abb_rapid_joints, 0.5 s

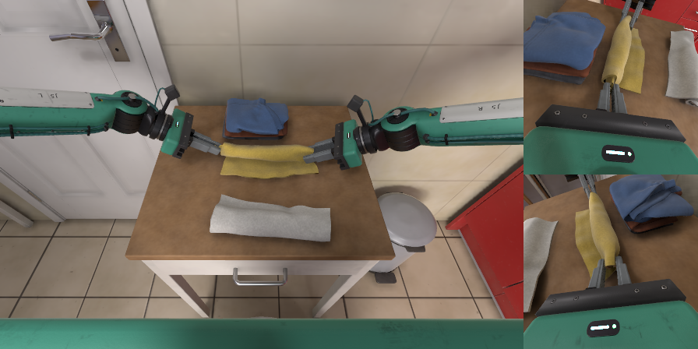R joints 105 50 -131 110 -16 18 94, 562 -120 823, 17 81 -56, 98 -21 0, 20. L joints 101 47 -125 101 -18 32 91, 581 119 828, 3 -83 -56, -100 -4 1, 5. Torso joints 515. Base. Head 0 52. Camera 130 0 1299, 61 0 -79, 0 -100 0
T_ROB_R: MoveAbsJ [104.9,49.6,-131.0,110.2,-15.9,17.6,93.9], vmax, fine, tool0;
T_ROB_R: g_MoveTo 20.3;
T_ROB_L: MoveAbsJ [101.1,47.4,-125.2,101.4,-17.7,32.0,90.9], vmax, fine, tool0;
T_ROB_L: g_MoveTo 5.2;
Set_torso [515.2];
Set_base [0.0,0.0,0.0];
Set_head [0.1,52.0];

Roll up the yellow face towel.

T_ROB_R: MoveAbsJ [105.0,49.6,-131.0,110.2,-15.9,17.7,93.9], vmax, fine, tool0;
T_ROB_R: g_MoveTo 6.8;
T_ROB_L: MoveAbsJ [101.0,47.4,-125.2,101.4,-17.7,32.0,90.8], vmax, fine, tool0;
T_ROB_L: g_MoveTo 0.0;
Set_head [0.1,51.9];
